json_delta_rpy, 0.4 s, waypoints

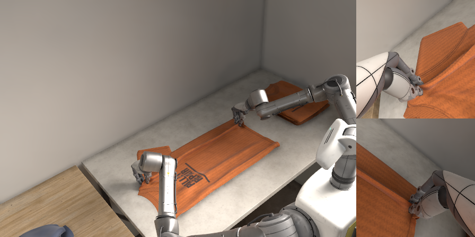R 766 -290 27, 2 0 -100, 100 1 2, 0, tips 17 42 135, 26 55 136, 4 53 135, -11 52 131. L 762 305 29, 2 0 -100, -100 0 -2, 0, tips 17 -40 135, 26 -54 136, 7 -56 136, -11 -51 132. Base. Camera -275 799 1195, 66 -45 -60, -61 -79 -8

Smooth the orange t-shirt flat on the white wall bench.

{"right": {"position": {"x": -30.1, "y": -2.5, "z": 38.1}, "rotation": {"roll": 0.0, "pitch": 0.1, "yaw": 0.0}, "thumb": {"thumb_x": 5.5, "thumb_y": 41.6, "thumb_z": -22.3}, "index": {"index_x": -7.4, "index_y": -25.0, "index_z": -13.0}, "middle": {"middle_x": 1.2, "middle_y": -11.9, "middle_z": -6.8}, "ring": {"ring_x": 0.0, "ring_y": 0.4, "ring_z": 0.3}}, "left": {"position": {"x": -30.7, "y": 1.7, "z": 38.3}, "thumb": {"thumb_x": 5.8, "thumb_y": -42.1, "thumb_z": -22.7}, "index": {"index_x": -8.5, "index_y": 25.1, "index_z": -13.1}, "middle": {"middle_x": -1.4, "middle_y": 13.5, "middle_z": -7.1}, "ring": {"ring_x": 0.0, "ring_y": -0.3, "ring_z": -0.1}}, "base": {"forward": 0.0, "left": -0.3, "turn_left": 0.0}}
